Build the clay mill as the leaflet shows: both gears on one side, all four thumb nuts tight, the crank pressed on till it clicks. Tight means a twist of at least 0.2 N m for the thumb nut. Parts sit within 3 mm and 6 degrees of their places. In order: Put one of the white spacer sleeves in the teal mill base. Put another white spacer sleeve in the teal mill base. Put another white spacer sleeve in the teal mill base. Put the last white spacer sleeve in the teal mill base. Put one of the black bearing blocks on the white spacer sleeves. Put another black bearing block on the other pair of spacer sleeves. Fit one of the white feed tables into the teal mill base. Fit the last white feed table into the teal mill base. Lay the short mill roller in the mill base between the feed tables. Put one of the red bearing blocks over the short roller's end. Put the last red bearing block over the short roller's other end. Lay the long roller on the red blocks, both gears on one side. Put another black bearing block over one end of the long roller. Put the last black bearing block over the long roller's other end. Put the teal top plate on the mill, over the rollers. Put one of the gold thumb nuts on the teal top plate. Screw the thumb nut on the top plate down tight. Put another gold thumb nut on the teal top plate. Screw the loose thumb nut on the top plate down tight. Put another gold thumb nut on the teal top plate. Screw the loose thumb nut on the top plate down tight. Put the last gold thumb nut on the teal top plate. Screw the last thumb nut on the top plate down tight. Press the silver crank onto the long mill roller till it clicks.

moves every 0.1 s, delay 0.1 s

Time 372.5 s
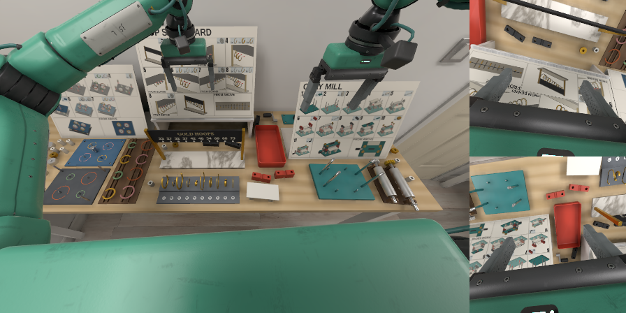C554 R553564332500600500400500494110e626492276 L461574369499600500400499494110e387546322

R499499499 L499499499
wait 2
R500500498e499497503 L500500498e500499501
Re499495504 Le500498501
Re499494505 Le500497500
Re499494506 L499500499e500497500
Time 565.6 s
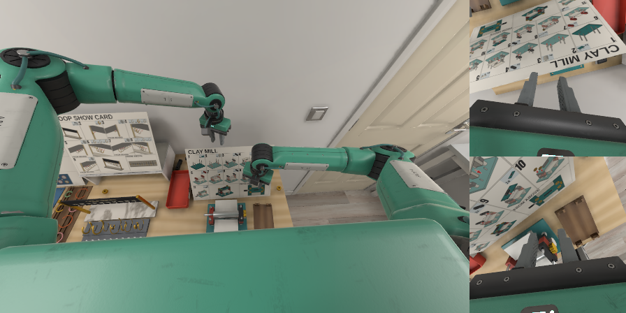C554 R518664327500600500592500461032e610601314 L476632363499600499408499539032e398544326

hold
hold
L488499502501491501540
L476500506503480502540
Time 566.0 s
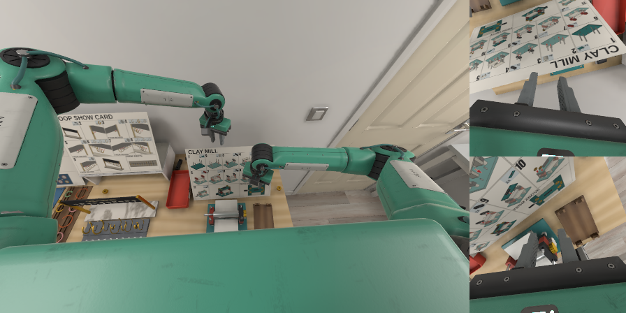C554 R518664327500600500592500461032e610601314 L476632363499600500408499538032e397544326

L464499509505471502540
L458499510505466502521
L455499511505463503500
L455499512505463503500e482495490
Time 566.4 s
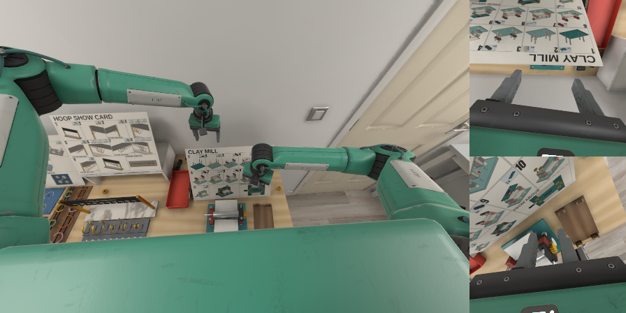C554 R518664327500600500592500461032e610601314 L460632367495600505400495495081e388542321

L455499512506463503500e484493490
L455499511506463503500
L455499510506462503500
L455499510505462503500
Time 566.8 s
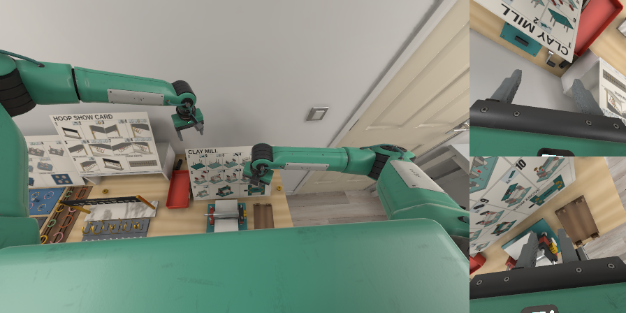C554 R518664327500600500592500461032e610601314 L439632373486599508423494437081e380539316

L454500510505463504500
L455503511505463504500
L459516510505465503500e496508499
L464531507505469503500
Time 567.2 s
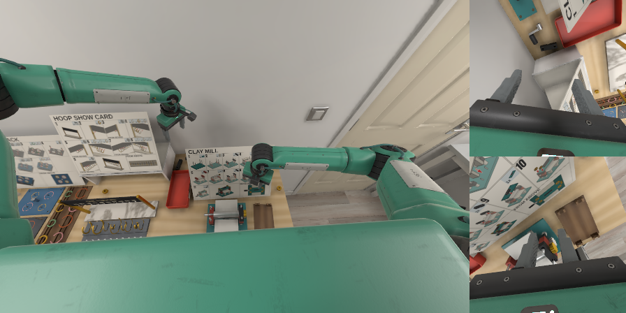C554 R518664327500600500592500461032e610601314 L420635378477597505467497406081e376541314

L476546504504480502500
L489556502502491501500e506540508
Re500502500 L497561500e508548508
L500562499
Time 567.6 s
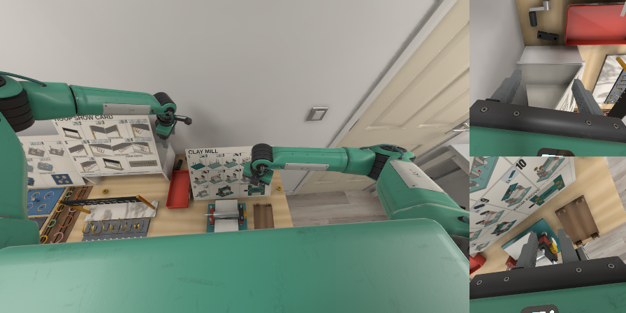C554 R518664327500600500592500461032e610601314 L413654380474597503486499401081e378555316

L499558499
L497554500
L492543503
L488531504501500500500
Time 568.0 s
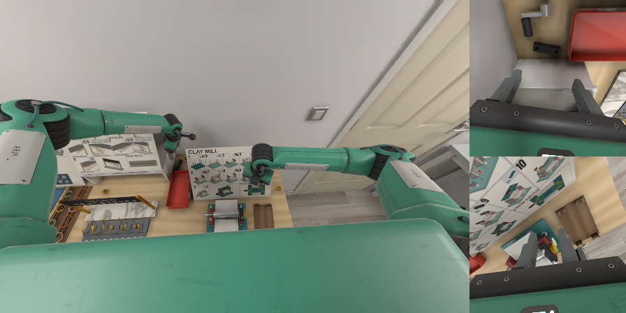C554 R518664327500600500592500461032e610601314 L411681380474597503486499401081e383571318

L491515503
L497504500
hold
hold
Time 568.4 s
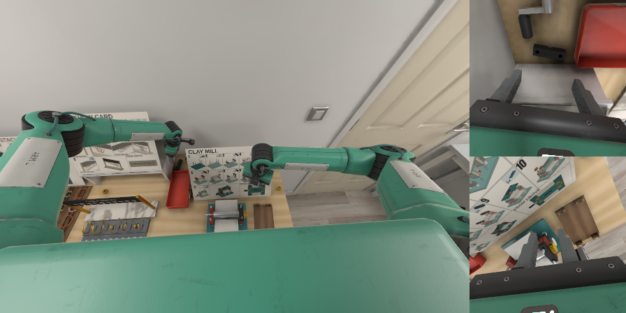C554 R518664327500600500592500461032e610601314 L409685381474597504486500401081e383574318

hold
hold
L501499500
hold
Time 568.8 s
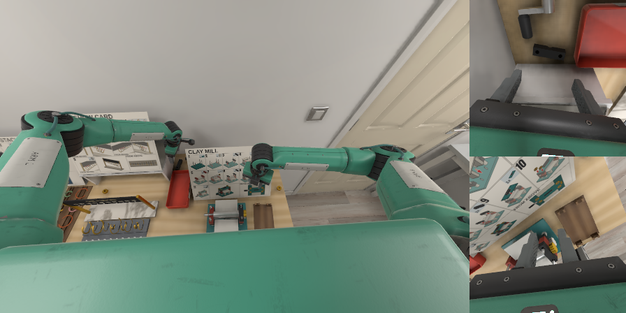C554 R518664327500600500592500461032e610601314 L409685382474597504486500401081e383574318

L501498499
hold
hold
hold
L497512500499500500500
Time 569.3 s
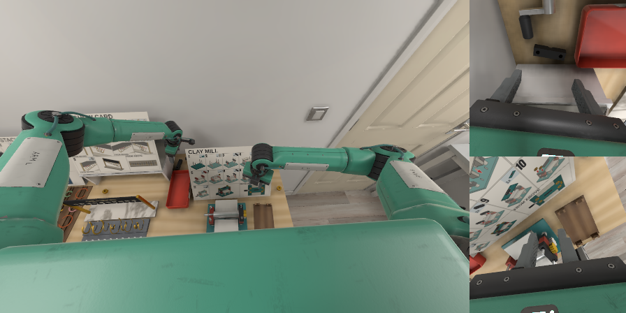C554 R518664327500600500592500461032e610601314 L409685382474597504486500401081e383574318

L494524501498500500500
L496530500498500500500
L498527500499500500500
L500526499
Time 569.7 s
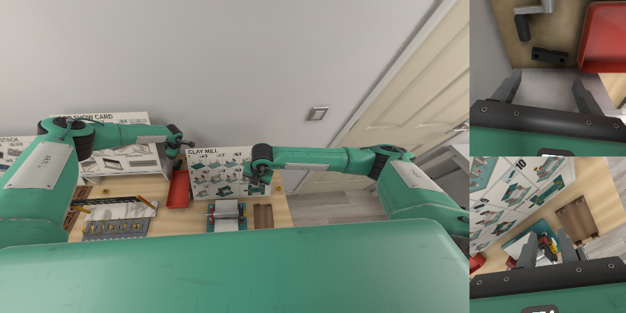C554 R518664327500600500592500461032e610601314 L407695382474597501486497401081e388583318

L500522498
L501513498
hold
hold
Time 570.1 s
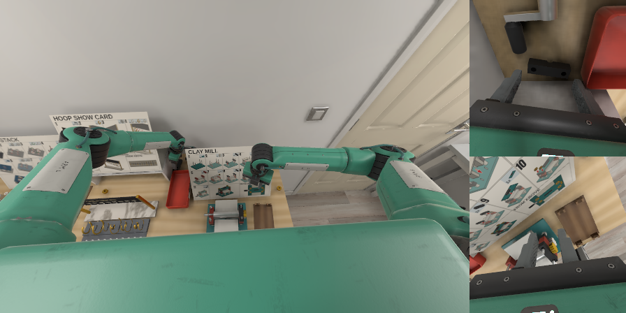C554 R518664327500600500592500461032e610601314 L407702382474597501486497401081e391588318

hold
L500510499
L500520500
L500517499
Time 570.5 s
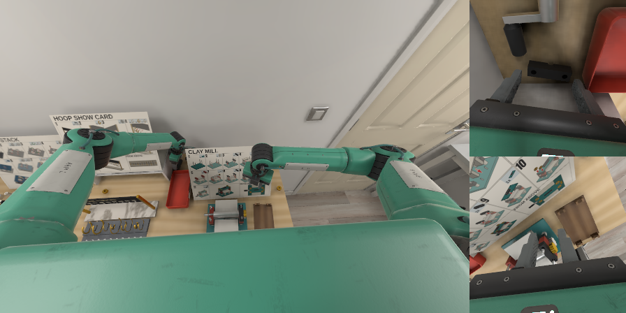C554 R518664327500600500592500461032e610601314 L407707383474597501486497401081e394591318

L500506499
L500500499
hold
L500499499500500501460
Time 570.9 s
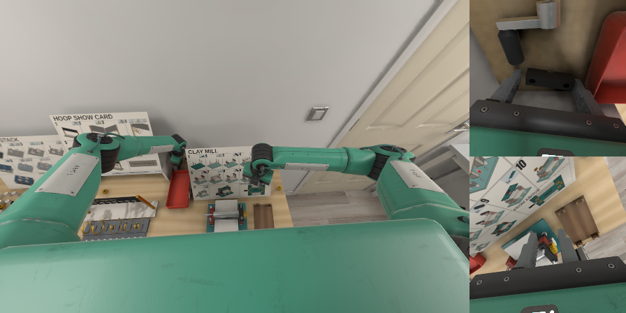C554 R518664327500600500592500461032e610601314 L407709383474597501486497401077e395593318

L500499499500500501460
L501499499500500500460
L500499498501500500490
L500499498501500500490
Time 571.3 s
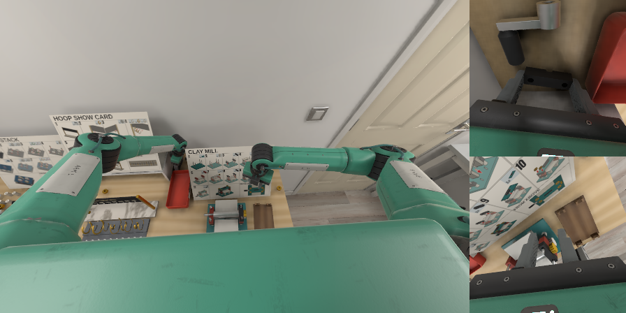C554 R518664327500600500592500461032e610601314 L407709383474596501486498401071e395593318

L500499498500500500490
hold
L500499499
hold
hold
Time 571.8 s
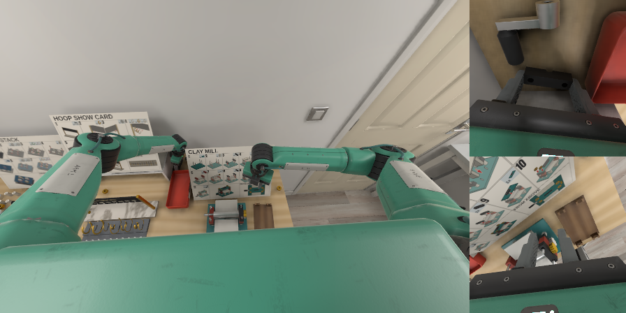C554 R518664327500600500592500461032e610601314 L407709383474596501486497401071e395593318

hold
L500484499
L500468499
L500457500e484467503
L500455498500501499500
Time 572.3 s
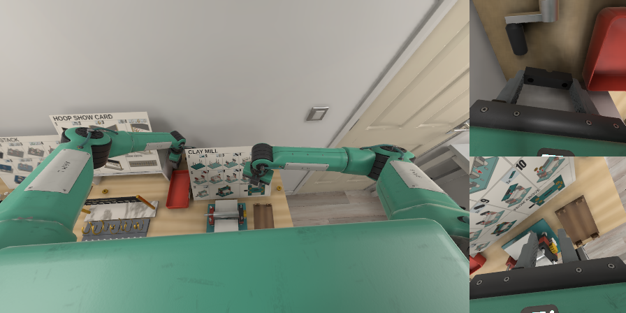C554 R518664327500600500592500461032e610601313 L407698382474596502486498401071e390584319

L504453497
L509454494
L514454490
L516453485500499500500
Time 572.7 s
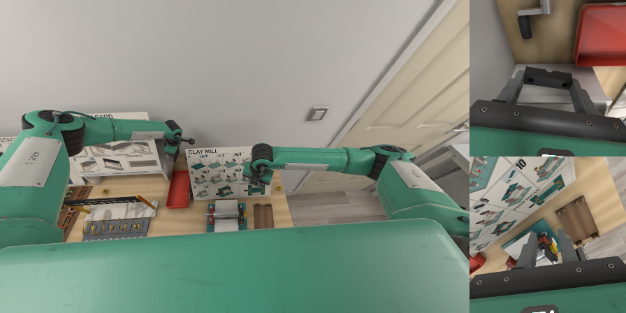C554 R518664327500600500592500461032e610601314 L411677380475597502485498401071e382570318

L517450480500498500500
L516446477500498500500e488465495
L515443476500498500500
L515443475500497500500
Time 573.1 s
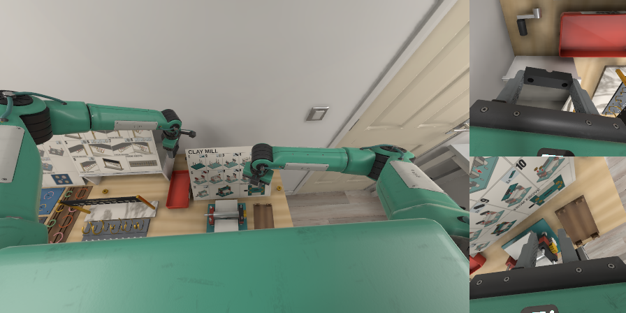C554 R518664327500600500592500461032e610601314 L417657372475597503487499401071e375555314

L516445473500497500500
L519448470500498500500
L523456463500498500500
L527465457500497500500e500478496
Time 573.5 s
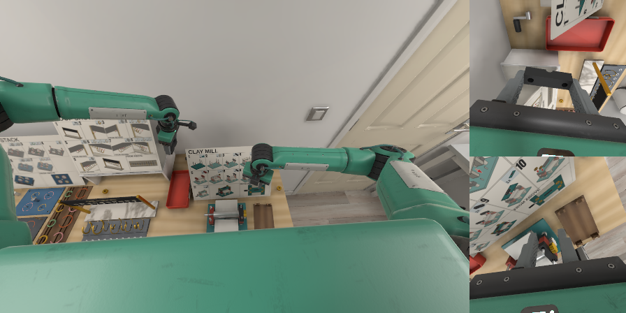C554 R518664327500600500592500461032e610601314 L427635357475597503491501400071e370543310

L531478451
L534489448499498500500
L534498446499497500500
L534502446499497500500e517501513
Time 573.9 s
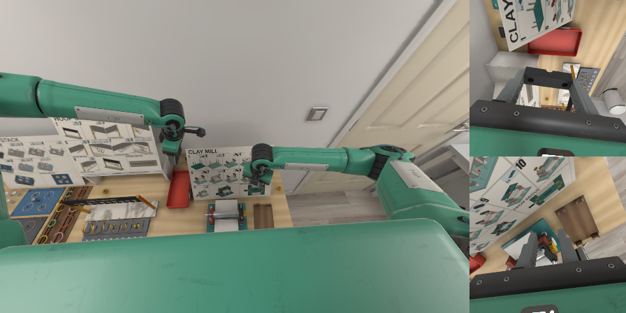C554 R518664327500600500592500461032e610601314 L438631339475597502494501400071e372539311

L533511447499497500500e524506518
L531521451499497500500
L528534457
L523544463500498500500
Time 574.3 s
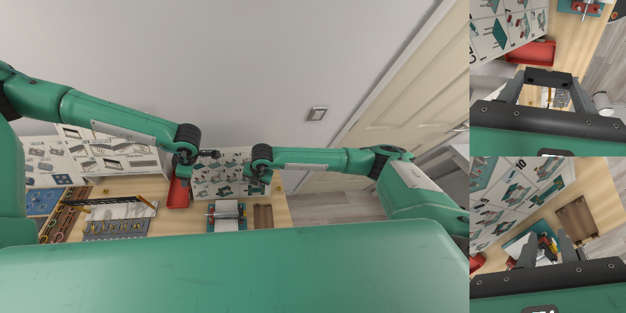C554 R518665327500600500592500461032e610601314 L452642317474597501498500400071e383545319

L519550469500497500500
L517553473500497499500e527542514
L516553474500498499500
L515551475500498499500
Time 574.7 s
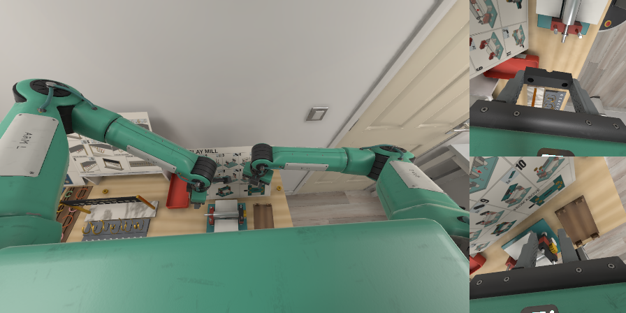C554 R518664327500600500592500461032e610601314 L460664306474597500502500400071e395563325

L512542479
L509530485
L505515491
L501505496
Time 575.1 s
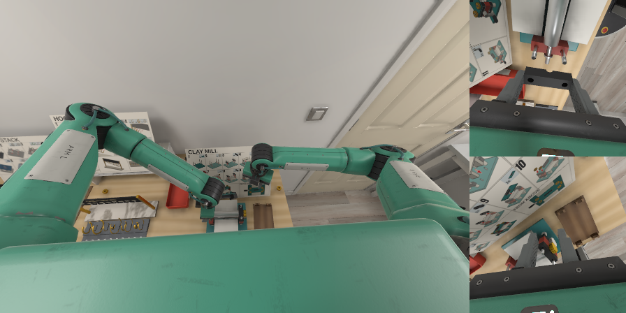C554 R518664327500600500592500461032e610601314 L463676301474597499502500400071e402576326

hold
hold
L506502502500499502500
L512505504499499503500
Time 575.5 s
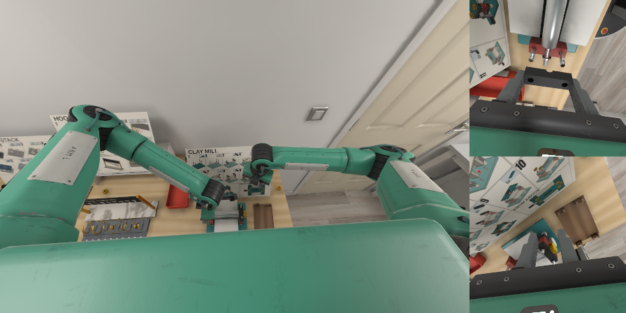C554 R518664327500600500592500461032e610601314 L464676301474596499503500400071e403576327

L510506503
L504506500
L500506499
L498505499
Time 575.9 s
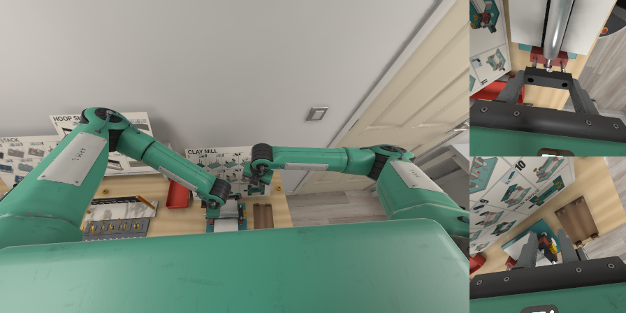C554 R518664327500600500592500461032e610601314 L466679302472596498503499400071e406579327

L499503499
hold
L500500499
hold
